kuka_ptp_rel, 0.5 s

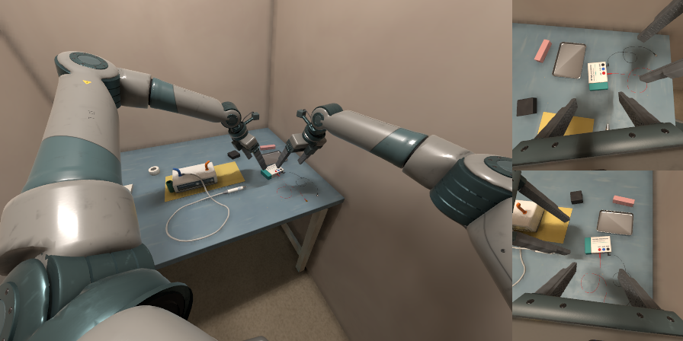R joints 94 -8 -90 59 94 -65 11, 695 262 135, 16 42 -89, 83 -54 -10, 100. L joints -48 123 33 105 100 -42 19, 655 405 110, 39 -17 -90, -33 -94 3, 100. Torso joints 612. Camera 128 51 550, 65 44 -61, 56 -83 0

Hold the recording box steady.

R: PTP_REL {A1 -5.77, A2 -5.14, A3 1.81, A4 -12.77, A5 -1.20, A6 4.91, A7 -17.40}
L: PTP_REL {A1 -3.21, A2 0.75, A3 -0.40, A4 0.29, A5 -6.27, A6 6.63, A7 2.32}
